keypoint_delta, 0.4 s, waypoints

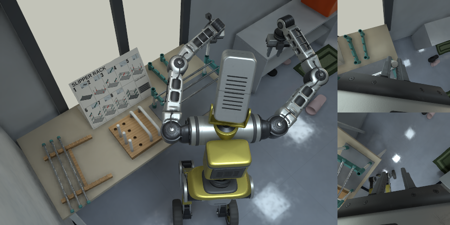R 538 1245 1137, 0 100 0, 100 0 0, 40. L 218 1257 1253, -5 88 48, 99 0 12, 15. Base. Camera 1573, 0 85 53, 100 0 0

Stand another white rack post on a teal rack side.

R500500500 L501519500485500500514499503 B500500500
